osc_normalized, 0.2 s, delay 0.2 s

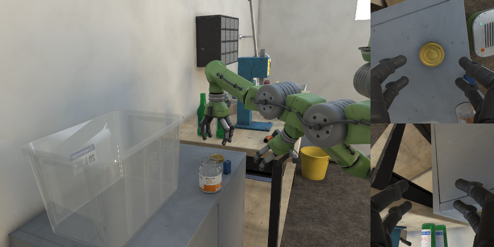R 397 -228 6, 46 -34 -82, 60 80 1, 68, tips 18 -42 147, 18 42 146, -18 42 146, -18 -42 146. L 589 -183 95, 0 0 -100, -95 30 0, 76, tips 18 46 146, 18 -46 147, -18 -46 147, -18 46 147. Camera 254 797 469, 41 -86 -29, -91 -42 -4

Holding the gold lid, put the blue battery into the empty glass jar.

[0.003, 0.003, -0.018, 0.000, 0.000, 0.000, -0.09, 0.000, 0.000, 0.000, 0.000, 0.000, 0.000, 0.000, 0.000, 0.000, 0.000, 0.000, 0.000, 0.000, 0.001, -0.018, 0.000, 0.000, 0.000, -0.21, 0.000, 0.000, 0.000, 0.000, 0.000, 0.000, 0.000, 0.000, 0.000, 0.000, 0.000, 0.000]
